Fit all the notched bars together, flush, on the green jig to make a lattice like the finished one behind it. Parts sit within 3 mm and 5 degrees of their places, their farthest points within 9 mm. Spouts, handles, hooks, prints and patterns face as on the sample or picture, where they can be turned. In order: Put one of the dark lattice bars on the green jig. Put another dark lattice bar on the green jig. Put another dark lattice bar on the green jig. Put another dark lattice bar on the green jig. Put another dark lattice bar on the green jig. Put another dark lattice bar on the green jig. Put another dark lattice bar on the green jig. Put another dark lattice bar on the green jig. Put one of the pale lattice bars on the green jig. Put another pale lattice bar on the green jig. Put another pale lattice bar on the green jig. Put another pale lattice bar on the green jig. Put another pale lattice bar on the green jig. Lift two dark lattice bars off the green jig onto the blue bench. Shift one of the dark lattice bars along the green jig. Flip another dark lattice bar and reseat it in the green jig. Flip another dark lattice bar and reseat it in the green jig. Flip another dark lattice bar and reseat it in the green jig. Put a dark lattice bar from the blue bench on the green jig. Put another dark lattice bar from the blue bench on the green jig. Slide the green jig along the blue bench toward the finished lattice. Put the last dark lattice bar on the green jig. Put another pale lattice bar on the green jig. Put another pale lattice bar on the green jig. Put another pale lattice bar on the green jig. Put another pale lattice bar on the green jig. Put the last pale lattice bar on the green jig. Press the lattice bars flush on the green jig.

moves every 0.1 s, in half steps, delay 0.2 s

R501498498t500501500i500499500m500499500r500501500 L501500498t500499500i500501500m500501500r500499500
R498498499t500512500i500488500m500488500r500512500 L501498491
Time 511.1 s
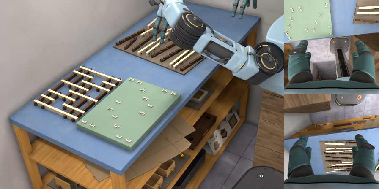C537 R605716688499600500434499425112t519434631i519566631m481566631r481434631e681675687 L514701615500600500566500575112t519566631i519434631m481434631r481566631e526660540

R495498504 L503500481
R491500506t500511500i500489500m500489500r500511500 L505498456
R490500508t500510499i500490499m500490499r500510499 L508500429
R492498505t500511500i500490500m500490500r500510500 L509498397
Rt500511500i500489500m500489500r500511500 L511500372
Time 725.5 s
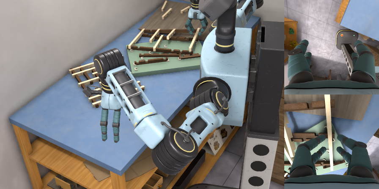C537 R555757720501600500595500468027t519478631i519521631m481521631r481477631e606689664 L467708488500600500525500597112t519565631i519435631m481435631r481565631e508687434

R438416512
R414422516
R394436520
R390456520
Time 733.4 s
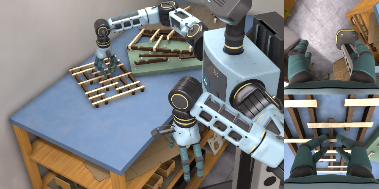C537 R443769657500600500589500545021t519481631i519519631m481519631r481481631e518704666 L516708449500600500474500597112t519565631i519435631m481435631r481565631e579687421

R503534499
R503530499
R503522499
hold
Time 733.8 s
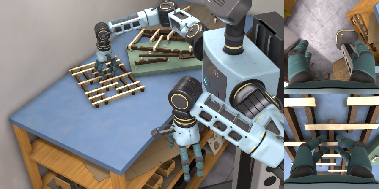C537 R442774657500600501589500545021t519481631i519519631m481519631r481481631e517705665 L516708449500600500474500597112t519565631i519435631m481435631r481565631e579687421

R501506498
hold
Rt500505500i500495500m500495500r500505500
hold
Rt500505500i500495500m500495500r500505500
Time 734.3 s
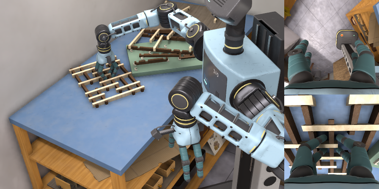C537 R442776657500600501589500545021t519481631i519519631m481519631r481481631e517706665 L516708449500600500474500597112t519565631i519435631m481435631r481565631e579687421

Rt500505500i500495500m500495500r500505500
Rt500505500i500495500m500495500r500505500
Rt500503500i500495500m500495500r500505500
Rt500501500i500498500m500499500r500501500
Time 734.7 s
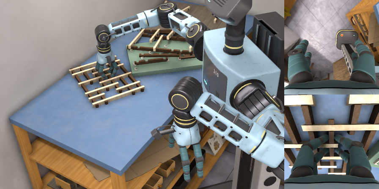C537 R442776657500600501589500545011t519487631i519514631m481515631r481486631e517706665 L516708448500600500474500597112t519565631i519435631m481435631r481565631e579687421

R502502501t500510495i500485493m500485493r500514493
Rt500519490i500472484m500473484r500527484
Rt500525485i500464475m500464476r500535476
Ri500465476m500466477
R502496501i500466477
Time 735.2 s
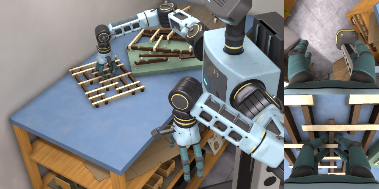C537 R442776657500600501589500545006t519489631i519512631m481512631r481489631e517706665 L516708448500600500474500597112t519565631i519435631m481435631r481565631e579687421

R502494501499500502500t500523487r500533478
R499490497
R497488493
R493488486
R486490477
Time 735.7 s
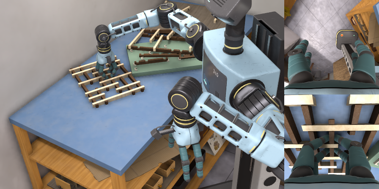C537 R442776657500600500589500545005t519490630i519511631m481511630r481490630e517706665 L516708449500600500474500597112t519565631i519435631m481435631r481565631e579687421

R482492469
R477492462
R475492453
R474492448
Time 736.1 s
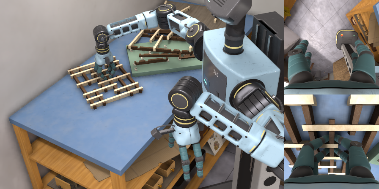C537 R440775654500600500589500545005t519490630i519511631m481511630r481490630e516707664 L516708449500600500474500597112t519565631i519435631m481435631r481565631e579687421

R475494443
R475490439
R475490439499504502500
R478490438499508502500
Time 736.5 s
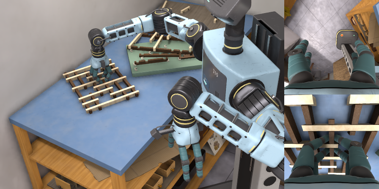C537 R436775646500600501589500545005t519490630i519511631m481511630r481490630e511710662 L516708449500600500474500597112t519565631i519435631m481435631r481565631e579687421

R478492441499516502500
R480494442497520501500
R480494447497526501500
R482494450497528501500
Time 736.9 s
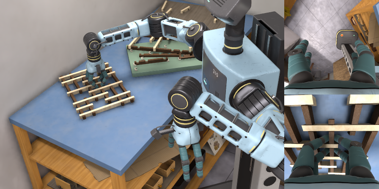C537 R432775637499600501591500541005t519490630i519511631m481511630r481490630e506714658 L516708449500600500474500597112t519565631i519435631m481435631r481565631e579687421

R485494457499532502500
R490494463499536502500
R496494469499540502500
R501494477497542501500
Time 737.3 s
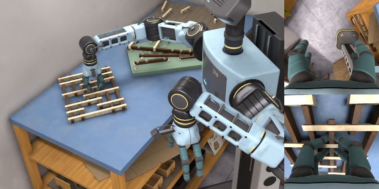C537 R429775629500600500596500526005t519490630i519511631m481511630r481490631e502716654 L516708449500600500474500597112t519565631i519435631m481435631r481565631e579687421

R502494485497544501500
R503494492498546499500
R500494496500546500500
R496494500500546500500
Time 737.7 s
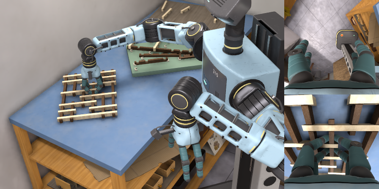C537 R428775626499600500600501504005t519490630i519511631m481511630r481490631e501717652 L516708449500600500474500597112t519565631i519435631m481435631r481565631e579687421

R490494501499544502500
R485494505499544502500
R481494507499542502500
R480494509499540502500
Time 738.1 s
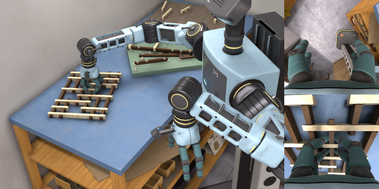C537 R427775626500600500598500479005t519490630i519511631m481511630r481490631e500718652 L516708449500600500474500597112t519565631i519435631m481435631r481565631e579687421

R479494510499538502500
R477494509499536502500
R478494512499532502500
R479494510500526500500
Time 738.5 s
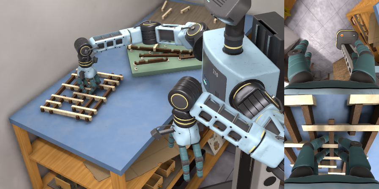C537 R424775627500600500591500458005t519490630i519511631m481511630r481490631e498718649 L516708449500600500474500597112t519565631i519435631m481435631r481565631e579687421

R481494511502522501500
R483494508502516501500
R486494507501510503500
R492494505499506502500
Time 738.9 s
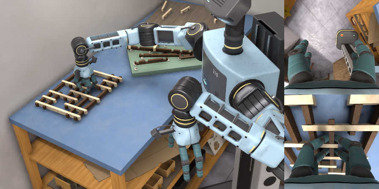C537 R420775629500600500584500446005t519490630i519511631m481511630r481490631e495719646 L516708449500600500474500597112t519565631i519435631m481435631r481565631e579687421

R496498502
R499502502
R502502501
R503502499
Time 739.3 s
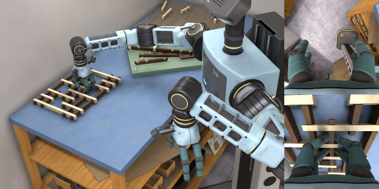C537 R418775630500600500582500443005t519490630i519511631m481511630r481490631e494719645 L516708449500600500474500597112t519565631i519435631m481435631r481565631e579687421

hold
R503498499
hold
hold
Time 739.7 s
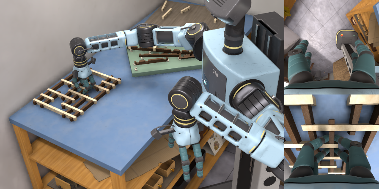C537 R418776630500600500582500443005t519490630i519511631m481511630r481490631e494719645 L516708449500600500474500597112t519565631i519435631m481435631r481565631e579687421

R503498499500500500500t500517491i500473484m500473485r500527484 L500500504t500494500i500506500m500506500r500494500
Rt500506498i500490496m500490496r500510496 L495500511t500488500i500512500m500512500r500488500
R503490499t500499500i500501500m500501500r500499500 L487500525500498500500t500488500i500512500m500512500r500488500
R503478499t500497500i500503500m500503500r500497500 L475498539500496500500t500489500i500511500m500511500r500489500
R503454499t500495500i500505500m500505500r500495500 L462498559500494500500t500489500i500511500m500511500r500489500
R503430499502498501500t500493500i500506500m500506500r500493500 L453498574500492500500t500489500i500511500m500511500r500489500
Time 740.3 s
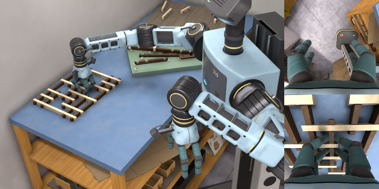C537 R418776630500600500582500443007t519488631i519512631m481512631r481489631e493719644 L515708450500600500474500596094t519555631i519444631m481444631r481556631e578686422

R503408499502492501500 L443500589500492500500t500489500i500511500m500511500r500489500
R502394497502484501500t500497500m500503500r500496500 L437500598499492502500t500489500i500511500m500511500r500489500e419438534
R502386494501472503500i500501500 L434500603499492502500t500489500i500511500m500511500r500489500e414436542
R503384492501464503500 L433500604499490502500t500488500i500511500m500511500r500489500e413438551
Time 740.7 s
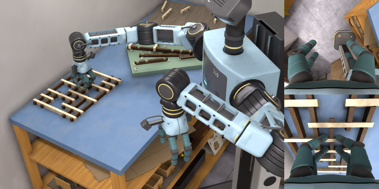C537 R418767630499600501582501443020t519482631i519518631m481518631r481482631e493716645 L508708460501600499470501595070t519542631i519456631m481456631r481544631e570679424

R502394489502456501500 L432498606502490501500t500488500i500512500m500512500r500488500e411444557
R502408485502452501500 L432500606502490501500t500488500i500512500m500512500r500488500
R500430481502448501500 L432500606502490501500t500494500i500513500m500513500r500487500
R500450478501448503500 L432500606501490503500t500494500i500506500m500506500r500494500
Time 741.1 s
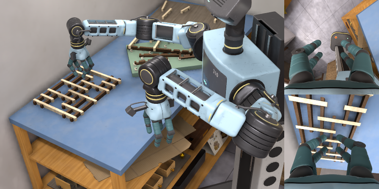C537 R418750629498600501591502458022t519481631i519519631m481519631r481481631e492711645 L498708476501600498466502594044t519528631i519468632m481468632r481532632e556670431

R499470476501448503500 L432504606501490503500i500506500m500506500r500494500
R500482474501448503500 L432510606501490503500t500494499i500506498m500506498r500494498
R501490469501448503500 L432520606500492500500t500499500i500502500m500502500r500498500e418486590
R498496466501448503500 L430530605500492500500i500501500m500501500r500499500e422494595
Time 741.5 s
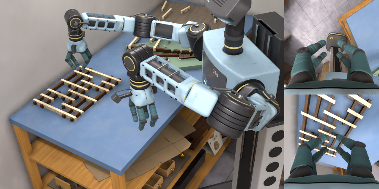C537 R417741626497600501599504485022t519481631i519519631m481519631r481481631e490708644 L487708492501600498461502592025t519520631i519479632m481479632r481521632e542664442

R499498461501448503500 L430542605500490500500t500502500
R498498458501448503500 L431554603501490503500
R498498456501446503500 L431566603501490503500
R498498456499448502500 L433574604501490503500
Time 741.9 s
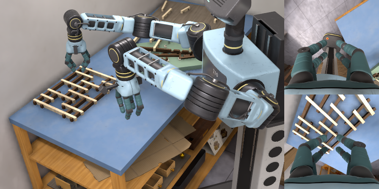C537 R417740621495600500599505513022t519481631i519519631m481519631r481481631e490708643 L475712509503600497456503590021t519519631i519481631m481481631r481519631e529662457

R498498456499448502500 L434578603501490503500
R498498456499448502500 L436576599501492503500
R498498456499448502500 L442570591501492503500
R499498454498448503500 L448562581501494503500
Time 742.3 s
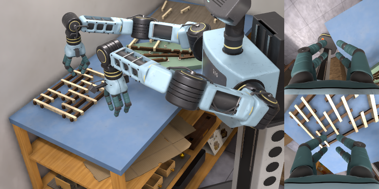C537 R416740614495600498591506540022t519481631i519519631m481519631r481481631e488708640 L465723525503600497452504587022t519519631i519481631m481481631r481519631e518667473

R497498453498448503500 L457552567501494503500
R497498453498448503500 L464542556
R498496456499448502500 L473532542501496503500
R498496456499448502500 L482522529
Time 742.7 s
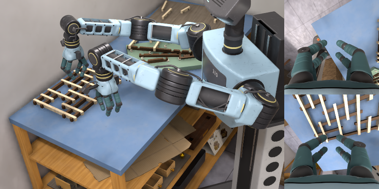C537 R415740608494600496576507564022t519481631i519519631m481519631r481481631e486708637 L456733539503600497448504586022t519519631i519481631m481481631r481519631e512676489

R498496458499448502500 L489514517
R499498461499448502500
R499498464499448502500
R498498466497448501500
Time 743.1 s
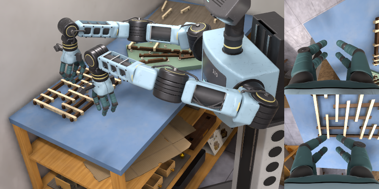C537 R414740601495600493555508583022t519481631i519519631m481519631r481481631e484707634 L452738544502600497447504585022t519519631i519481631m481481631r481519631e511682498

R499498468497448501500 L503500499
R499498468496448502500
R499498471496448502500
R498498473497448501500
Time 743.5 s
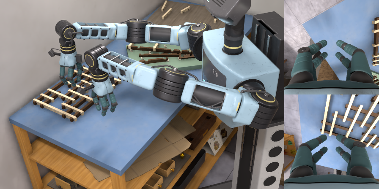C537 R413740595497600491530509595022t519481631i519519631m481519631r481481631e482707630 L451738545502600497447503585022t519519631i519481631m481481631r481519631e511682499

R499498476499448502500
R500498478499448502500
R501498479499448502500
R502498482500448500500
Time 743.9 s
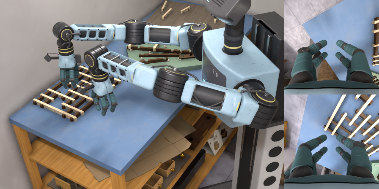C537 R413740591500599489502511599022t519481631i519519631m481519631r481481631e481706627 L451738545502600497447503585022t519519631i519481631m481481631r481519631e511682499

R501498484500448500500
R500500486500448500500
R501500487500452500500
R502504489500456500500
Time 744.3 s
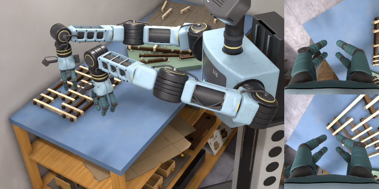C537 R412740589503599489474512596022t519481631i519519631m481519631r481481631e480705623 L451738545502600497447503585022t519519631i519481631m481481631r481519631e511682499

R503506492500466500500
R503510495500474500500
R502508497500484500500
hold
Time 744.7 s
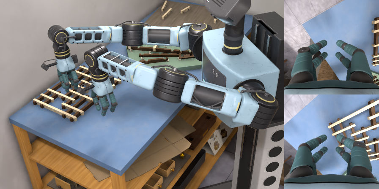C537 R412741587506599490452512587022t519481631i519519631m481519631r481481631e479704620 L451738545502600497447503585022t519519631i519481631m481481631r481519631e511682499

R504502498
R504500498
hold
hold
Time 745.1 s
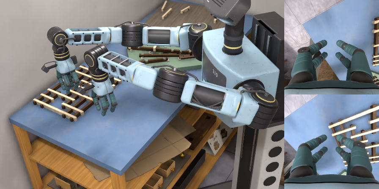C537 R412742587507599490445512583022t519481631i519519631m481519631r481481631e478704619 L451738545502600497447503585022t519519631i519481631m481481631r481519631e511682499

hold
hold
L505498496
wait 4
B500499497
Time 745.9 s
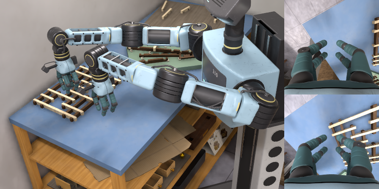C537 R412742587507599490446512583022t519481631i519519631m481519631r481481631e478704619 L451738545502600497447503585022t519519631i519481631m481481631r481519631e511682498

B498498488
L504500498 B496496475
B493494461
B491492449
B489491439
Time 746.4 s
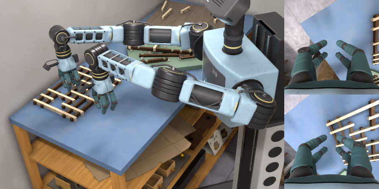C537 R414742593506599490448512585022t519481631i519519631m481519631r481481631e481704623 L451738550502600498450503586022t519519631i519481631m481481631r481519631e509682502

B487490431
B486489425
B486488421
B486488420
